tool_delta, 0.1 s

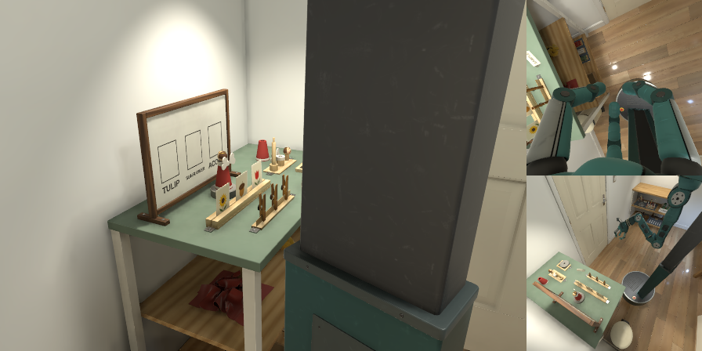R 390 291 913, 10 95 31, 24 28 -93, 30, tips 0 -24 152, 20 12 152, -20 12 152. Base. Camera 548, 0 36 93, 100 1 0

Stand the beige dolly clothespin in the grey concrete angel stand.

R499499500500500500501t500500500i500500500m500500500 B566503555
